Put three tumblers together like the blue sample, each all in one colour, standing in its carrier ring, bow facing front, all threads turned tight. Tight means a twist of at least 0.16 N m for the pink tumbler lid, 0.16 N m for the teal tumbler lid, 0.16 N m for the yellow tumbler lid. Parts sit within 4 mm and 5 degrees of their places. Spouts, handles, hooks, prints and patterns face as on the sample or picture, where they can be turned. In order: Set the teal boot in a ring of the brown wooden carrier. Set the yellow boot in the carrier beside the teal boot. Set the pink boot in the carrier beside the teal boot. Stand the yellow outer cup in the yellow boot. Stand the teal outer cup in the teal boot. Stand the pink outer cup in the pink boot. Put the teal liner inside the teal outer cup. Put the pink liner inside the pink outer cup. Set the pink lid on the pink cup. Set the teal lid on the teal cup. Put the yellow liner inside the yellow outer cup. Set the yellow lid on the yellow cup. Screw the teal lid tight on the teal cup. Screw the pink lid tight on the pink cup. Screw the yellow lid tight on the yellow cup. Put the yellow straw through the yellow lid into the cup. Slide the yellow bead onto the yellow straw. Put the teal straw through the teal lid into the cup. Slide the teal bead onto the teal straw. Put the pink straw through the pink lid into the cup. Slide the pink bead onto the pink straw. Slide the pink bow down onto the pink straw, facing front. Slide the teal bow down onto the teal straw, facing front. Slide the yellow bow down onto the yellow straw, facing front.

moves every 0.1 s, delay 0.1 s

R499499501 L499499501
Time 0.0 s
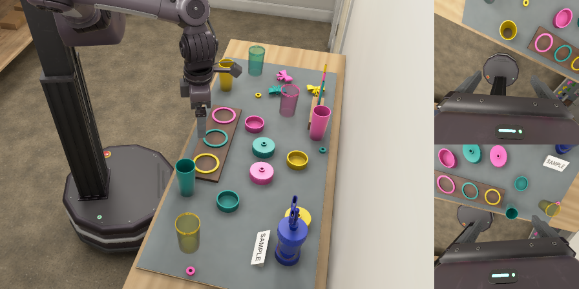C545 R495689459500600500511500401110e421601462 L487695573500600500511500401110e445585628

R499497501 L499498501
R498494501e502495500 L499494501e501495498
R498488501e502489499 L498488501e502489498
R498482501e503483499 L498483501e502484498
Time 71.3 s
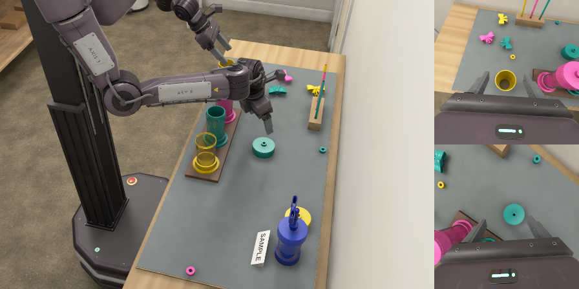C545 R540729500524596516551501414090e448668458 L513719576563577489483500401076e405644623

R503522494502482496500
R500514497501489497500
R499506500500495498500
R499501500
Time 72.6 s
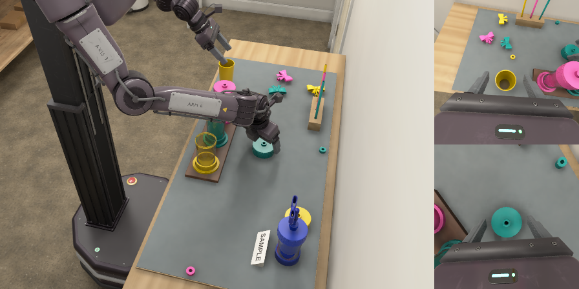C545 R543748497523594525574500432090e455664455 L513719576563577489483500401076e405644623

R499505500
hold
hold
R499500499
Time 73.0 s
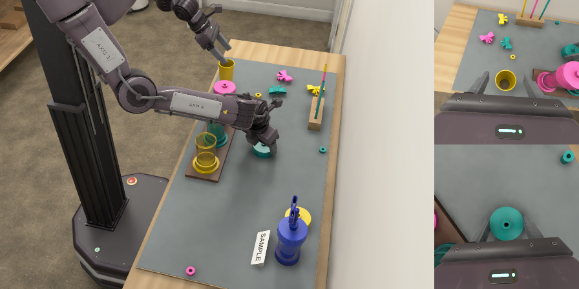C545 R543752497523594525574500432069e456663456 L513719576563577489483500401076e405644623

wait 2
R499490499500501500500
R498479500500502500500
R494467501500505500500
R487459502500508500500
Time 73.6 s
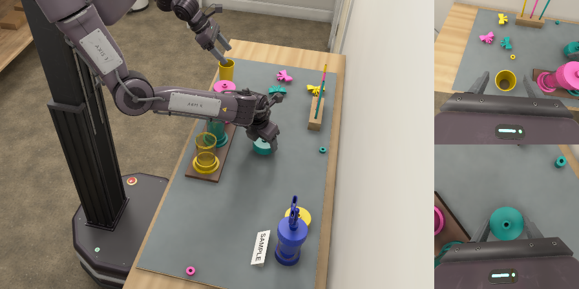C545 R543746497524594524572500430069e455664455 L514719576563577489483500401076e405644623

R481455504500509500500
R475457506500510501500
R469461507500510501500
R465465509500510500500
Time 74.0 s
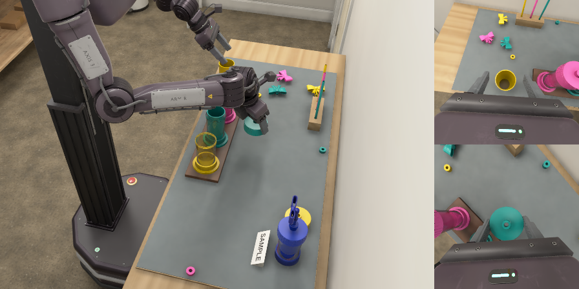C545 R534727499527594520561500421069e444669454 L513719576563577489483500401076e404644623

R461470509500510500500
R459475510500509500500
R460483510500508500500
R463490509500508500500
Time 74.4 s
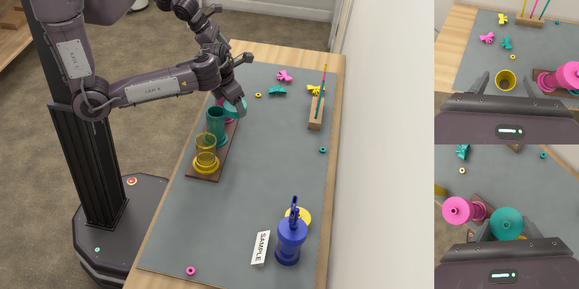C545 R517714503530594516549499413069e428673460 L513719576563577489483500401076e405644623

R471499507500506501500
R479506506501504500500
R487509503501503500500
R493509501500502500500
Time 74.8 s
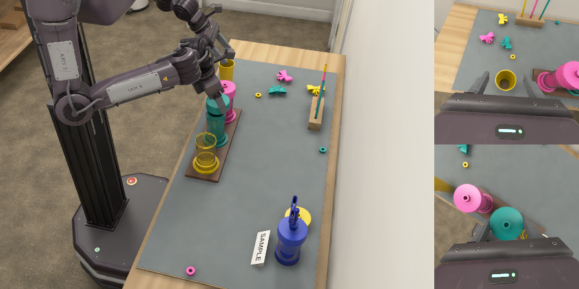C545 R506715506531594514541500409069e418673456 L513719576563577489483500401076e405644623

R497506500500501500500
hold
hold
hold
hold
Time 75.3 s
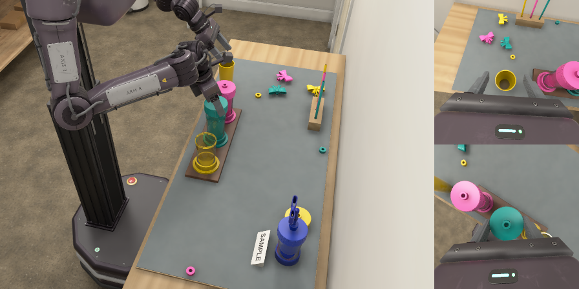C545 R505717506531594513540500408069e418672450 L513719576563577489483500401076e405644623

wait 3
R498504500 L500508500
R498508500501500500500 L500517499500500500469
R499509499 L499518499
R499509499 L499514499
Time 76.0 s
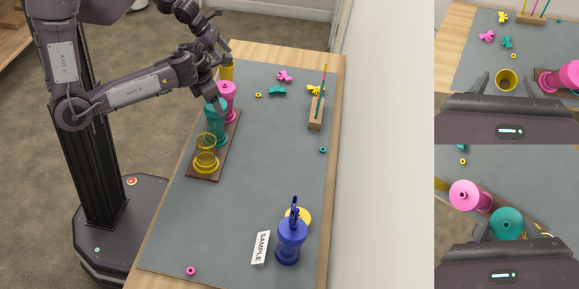C545 R505719506531594514540500408069e419672448 L514723576563577489483500401076e406646622

R499509500 L499509500
R499508500500501500500
R499506500500506500500
R499503499500513500500
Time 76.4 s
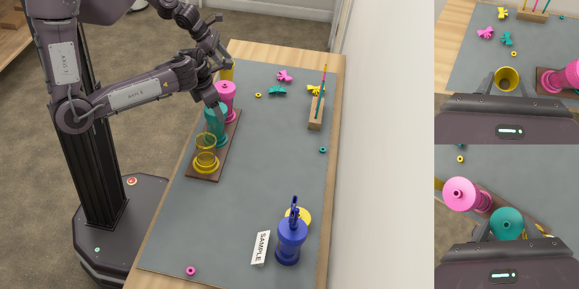C545 R505723506531594514539501408069e420671445 L514727576564576489483500401055e406647621

R499503498500524500500
R499503498501533500500
R499503498501539500500
R499503497500542500500
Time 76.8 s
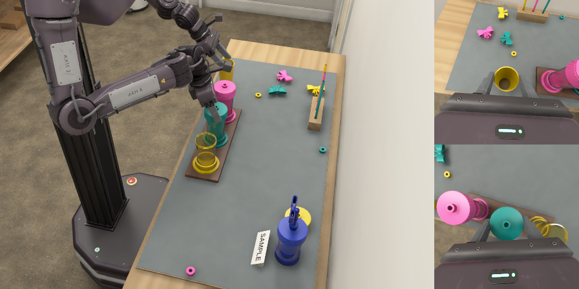C545 R505723505534594503507500400069e423670442 L514727576564576489483500401054e406647621

R499503497500543500500
R498503497500542500500
R498503498500539499500
R498503498500534499500
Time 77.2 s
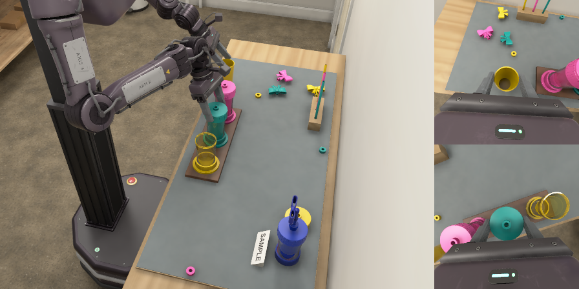C545 R505723505528594482446500416069e432669445 L514727576564576489483500401054e406647621

R498503498501526500500
R498503498501517499500
R498503498500508499500
R499503499500503500500
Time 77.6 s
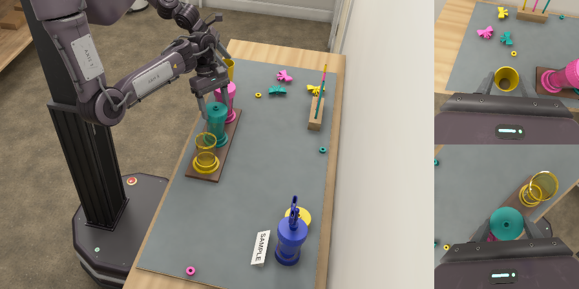C545 R505723505520594473418501443069e437670449 L514727576563577489483500401054e406647621

hold
hold
R499501499500500500513
hold
R499500500
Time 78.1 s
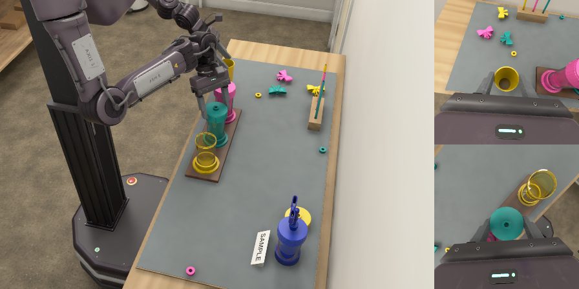C545 R505723505519594472417500445069e438670450 L514727576563577489483500401054e406647621

L499498499
L502491495500502499500e504498505
L506482489500505497500
L513473479501511495500
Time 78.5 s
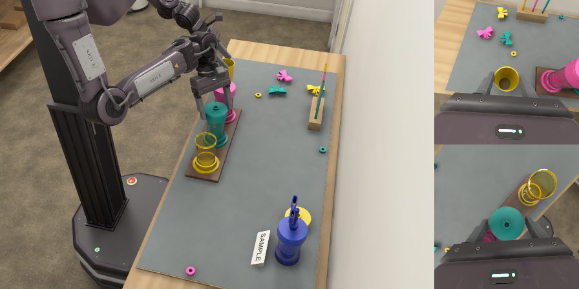C545 R505723505519594472417500445082e438670450 L514725576563576488482500402054e407647622

R498498499 L518466469502516494500
R499489499 L518463462502518493500
R500480497500500499500 L515463459501518493500
R506477489500498498500 L510464458502517493500
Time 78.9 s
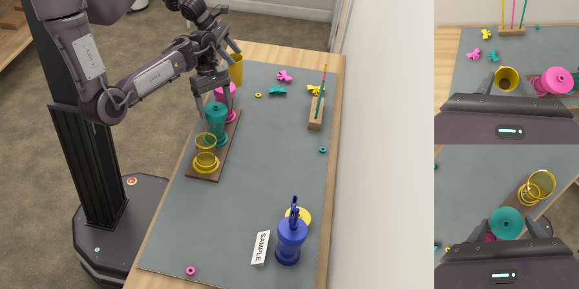C545 R505721505519594472417500445082e438669450 L522712564566571476462505408054e414648626

R513479478499495498509e495499491 L506464455502517493500
R522485466498493497500 L502466453502517494500
R528492458498492496500 L499469452502517495500
R531497454497492496500 L495472451502516495500
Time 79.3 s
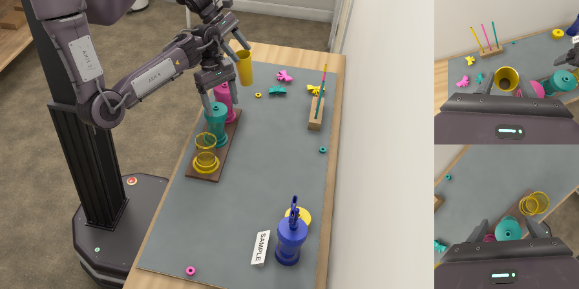C545 R511713496524593472420502439088e436669445 L526697545564566462440512421054e424652626

R530501453497491496500 L491474450503515496500
R530504454497491495500 L487478449503515498500
R530505454497492495500 L483482448502515499500
R530506455497492496500 L480487448502514500500
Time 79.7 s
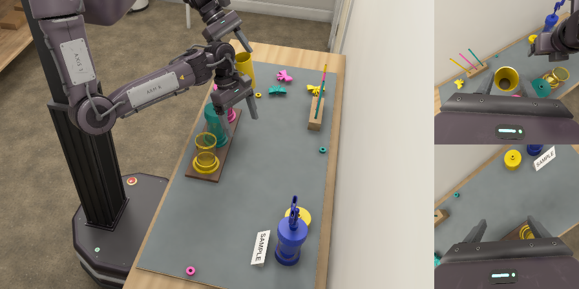C545 R526713476533590472430504429091e433667439 L523686523557565450424519438054e435661620

R530509455496492496500 L477491449502514502500
R530511456496492495500 L474498450502513504500
R529511456496492495500 L472504452502512506500
R528514457496492496500e511491488 L470511455502511508500
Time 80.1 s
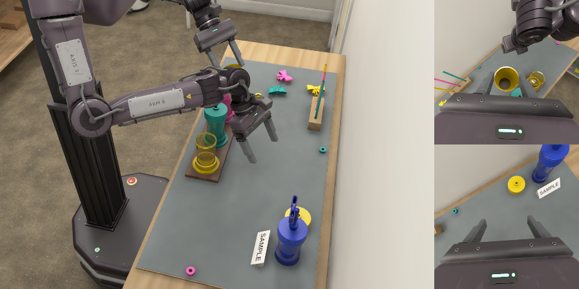C545 R540717457542586472439504421091e434666436 L514682500544568442412519455054e444670604

R528516458496492496500e515490488 L470516460502509509500
R528520459496492495500e517490491 L475517470501507508500
R526524463496493495500e519490495 L481515479500505507500
R522527470496493496500 L486513487500503506500
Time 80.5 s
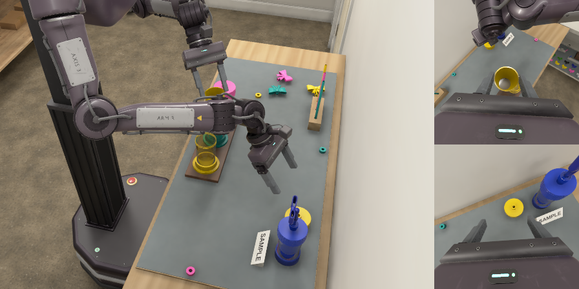C545 R554725437551582473449503414091e439662432 L503688482527574438405508469054e444674587

R517529477496494496500 L490511492500502505500
R510525487497495497500 L492509495500501504500
R504517495498497498500 L493506496500501503500
R500508501 L495503498
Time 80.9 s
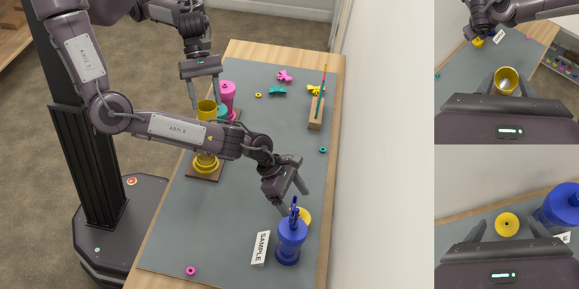C545 R562737426558577474458501409091e447659433 L499694477519576438404501472054e442674582

R498502502
R498499501499500500500
R499499501
hold
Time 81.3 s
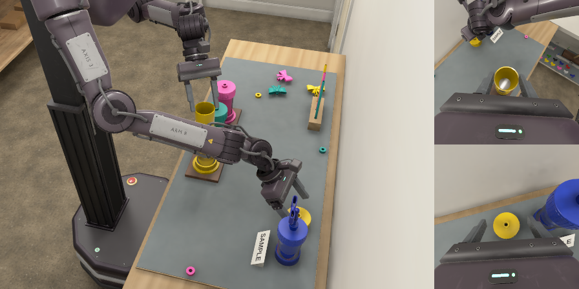C545 R562740426559577474459500409091e448659433 L497694476517576438404500473054e442674581

hold
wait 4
R499499502 L500500503
hold
L499499503
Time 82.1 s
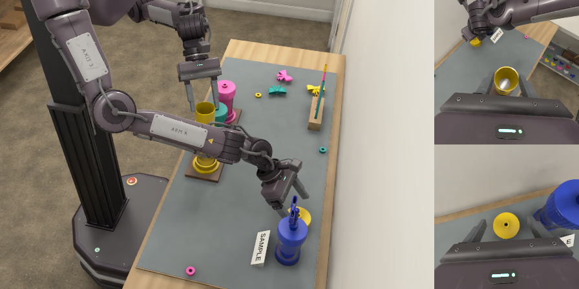C545 R562740426559577473459500409091e448659434 L498695476517576438404500473054e442674581

hold
hold
R500506502 L499506501
R500513503 L499514501
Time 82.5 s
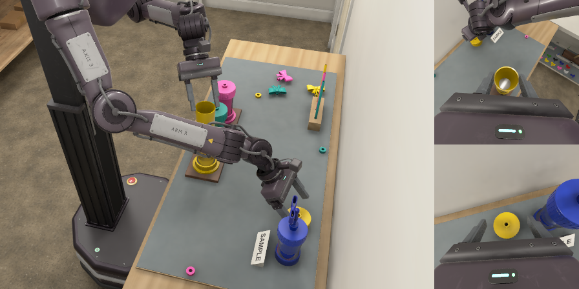C545 R562740426559577473459500409091e448659434 L498694476517576438404500473054e441674581

R500517503 L500521501
R500519502500500500469 L499526501
R499517502 L499534502
R499511501 L499539502
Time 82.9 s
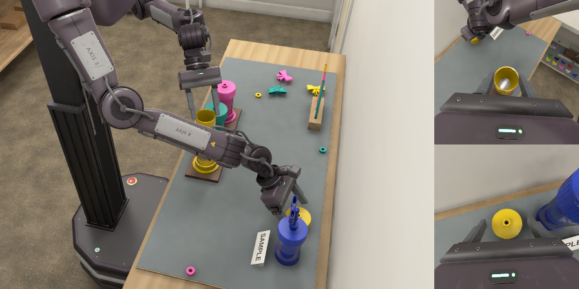C545 R563748427558577473459500409091e452660438 L498703476517576438404500473054e444674586

R499505501 L499534501
L499526501
L499518501
L498512501
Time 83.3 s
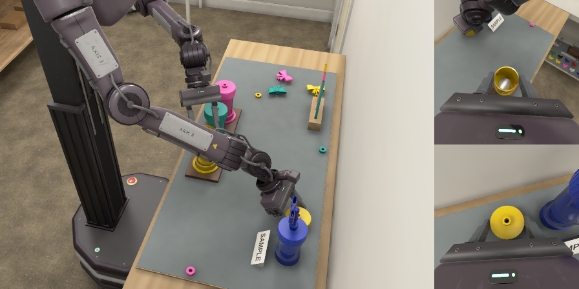C545 R563751427559577473459500409070e454660441 L498718476517576438404500473054e447673590

L499506502
hold
hold
R499498501
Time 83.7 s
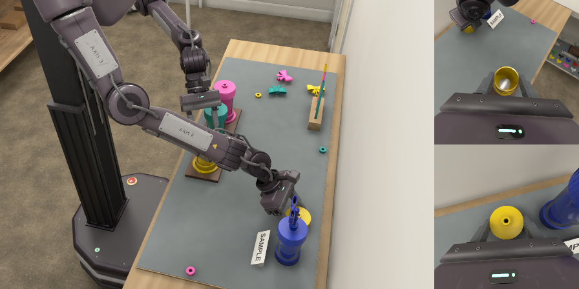C545 R562751427558577473459500409070e454660441 L498722476517576437404499473054e447673590

hold
R499497501500499500500 L499500501501500500512
R498491501500497501500
R497482503500494503500
R494472507500487506500 L499500501
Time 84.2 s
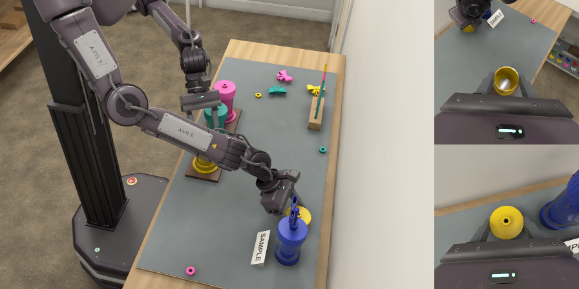C545 R562750427558577475460500408070e452660439 L498722476517576438404500473057e447673590

R488466512499480509500e486489470
R480465517499476510500
R476467521500474510500
R472471524500473509500
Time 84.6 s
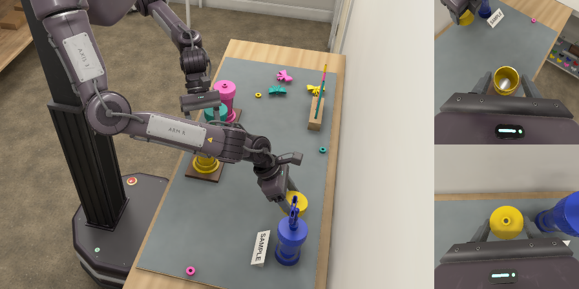C545 R557736432554583488486495401070e445656427 L498722476517577438404500473066e447673590

R470474526501473508500 L500498502
R468477528502473507500 L501490504500498501500
R467479529502473505500 L503482507501496501500
R465481530503472504500 L512480518502492502500
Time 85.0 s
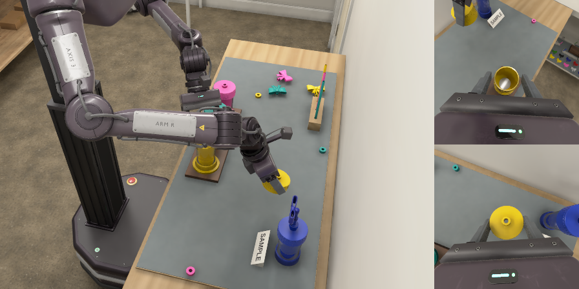C545 R545725442544589509527496404070e440651418 L498720477517577438404499472066e447673590

R464482530504472503500 L521483532504487503500
R464484530504472502500 L527488541504483503500
R464486531505472501500 L530493545504482503500
R464488532506473499500 L531497547504482503500
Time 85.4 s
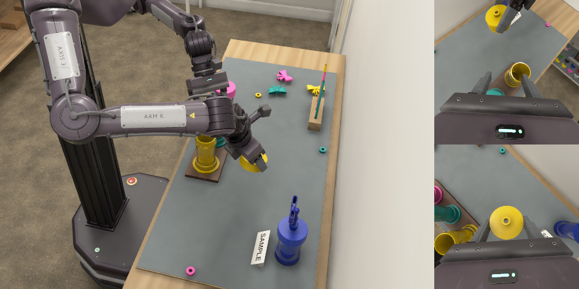C545 R529717454533590529564502423070e435647413 L506713489525580446411497454066e443673593

R463489532506473498500 L531499547504482503500
R462491531507473497500e492493493 L531500547503481502500
R463494529508474496500 L531500547502481501500
R467497527508477496500 L532501547502481501500
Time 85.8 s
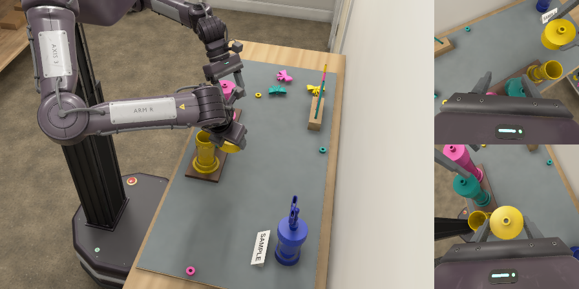C545 R513713467519586548590505456070e431644409 L520713510535584459427496431066e439672597

R472500524507481496500 L531502547502482501500
R478503518505485496500 L531503547502482500500
R484505513504489497500 L531503547502481499500
R489507509504492498500 L531503548501481498500
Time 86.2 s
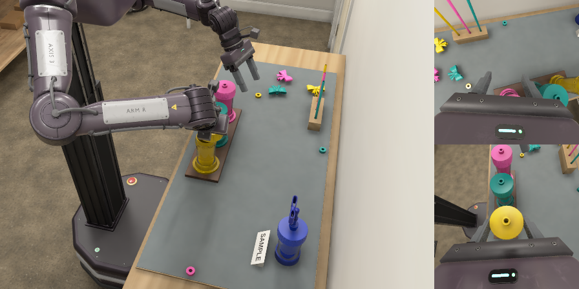C545 R500713476508579560599502485070e427644409 L533714530543586472449498414066e437671598

R493508506503494498500 L531503547501481498500
L531504547501481498500
R499500501500499500500 L531504546500482497500
L528504544500483496500
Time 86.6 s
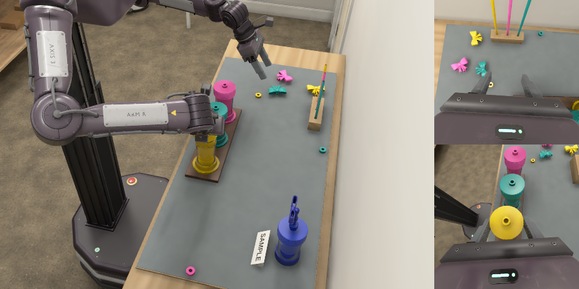C545 R497716479504577564600500494070e427645409 L547715551551585487476500403066e440670602

L524504539500484496500
L518502529500488497500
L511501518500493498500
L504501509500497499500
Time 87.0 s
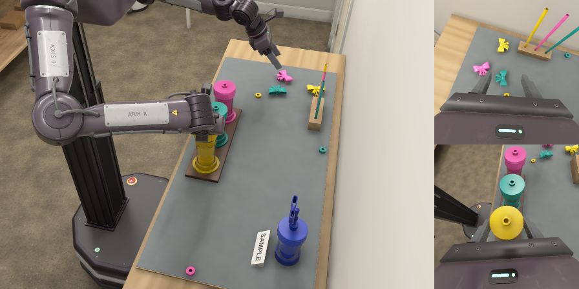C545 R497716479503577564600500494070e428645409 L558717568557582500499500400066e443669604

L500500503
hold
hold
hold
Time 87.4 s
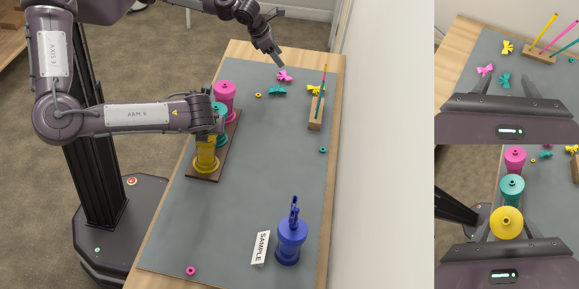C545 R497716479503577564600500494070e428645409 L559718570557582501502500400066e444669604

hold
R500500500
L499499499
hold
hold
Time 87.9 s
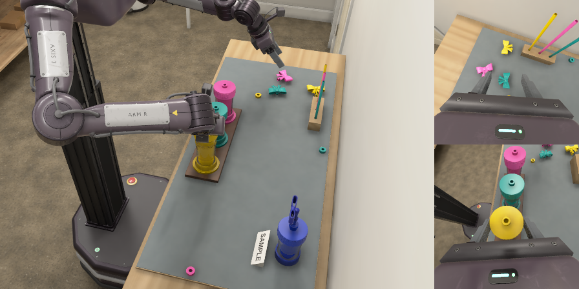C545 R498716479503577564600500494070e428645409 L559718570557582501502500400066e444669604

hold
R498502500501500500500
R498505500
R499508500
R499509500
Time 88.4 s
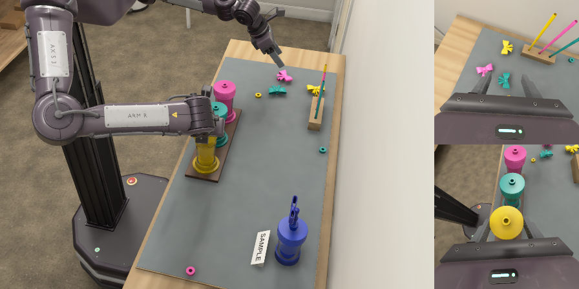C545 R497717478503576565600501494070e428645410 L559718570557582501502500400066e444669604

R499509500
R499509500
R499508501500501500500
R499506501500503500500
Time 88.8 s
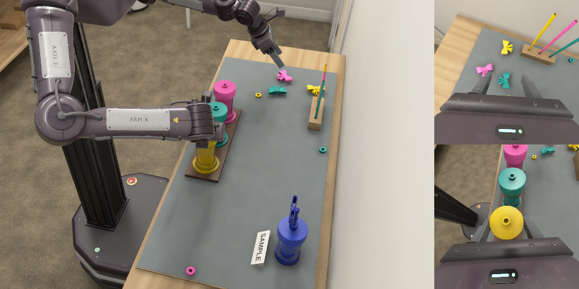C545 R497721478503576565600501494070e428647411 L559718570557582501502500400066e444669604

R500503501500510499500
R500503500500517500500
R500503500500524500500 L500500500
R500503500500529500500
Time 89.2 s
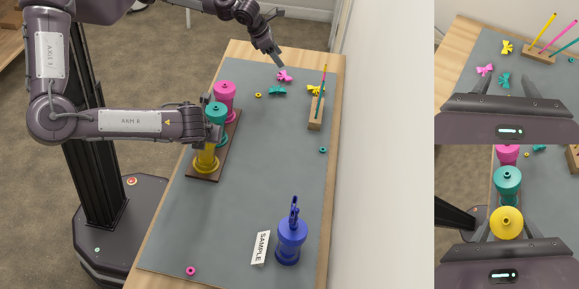C545 R497722478512576564598501480070e423647410 L559718570557582501502500400066e444669604

R500503499500532500500
R500503499500532500500
R501503499500532500500
R501503499500532500500
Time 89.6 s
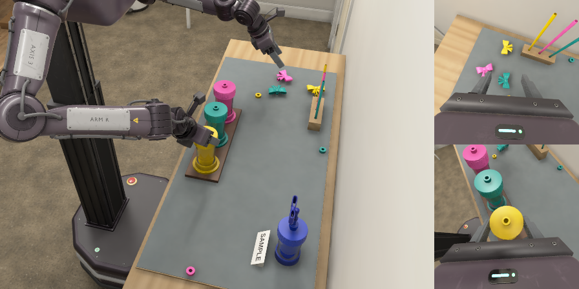C545 R498723478540576552579500439070e407645410 L559718570557582501502500400066e444669604

R501503499500532500500
R501503499500532500500
R500503499500530500500
R500503498501526500500
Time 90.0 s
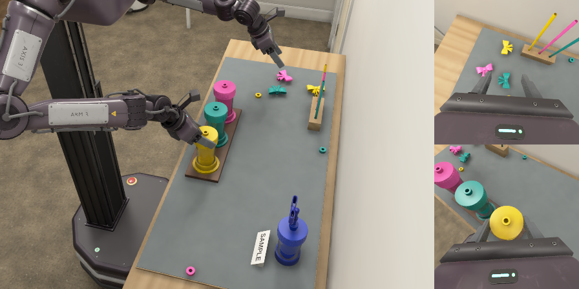C545 R498723478559576527542500409070e396648416 L559718570557582501502500400066e444669604

R499503498501519500500
R499503499500512500500
R499503499500506501500
hold
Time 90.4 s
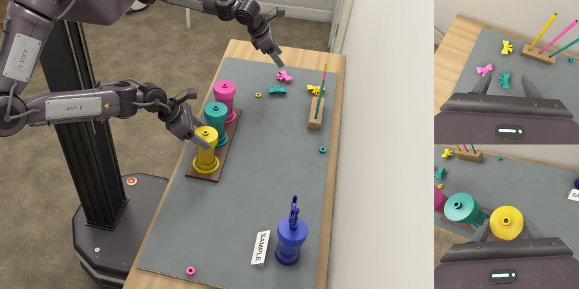C545 R498723478565576509514500401070e391654425 L559718570557582501502500400066e444669604

L499499500
hold
R498503500500500500512 L498499499500499500518
R499502500 L494497493497494501500
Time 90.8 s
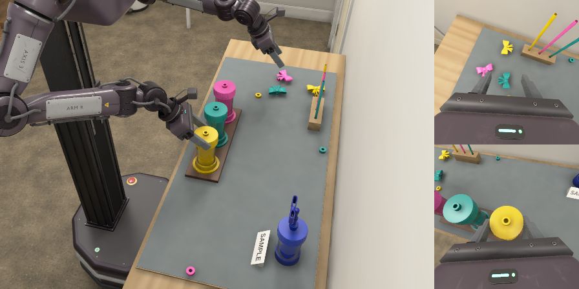C545 R498723478565576509512501401070e391654426 L559718570557582501502500400066e444669604

R499500500 L490495486493487503500
L483493477489478505500
L477490470486472506500
L472491466485468507500
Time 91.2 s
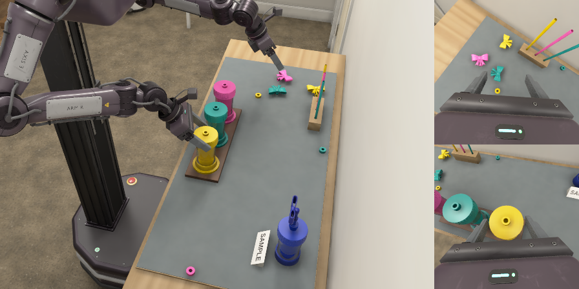C545 R498723477565576508512501401082e391654426 L554715562552585504527488405084e444671601

L471492465485466507500
L471492466485466506500
R500498501 L471493467486466506500
R499490501 L470495467487465507500
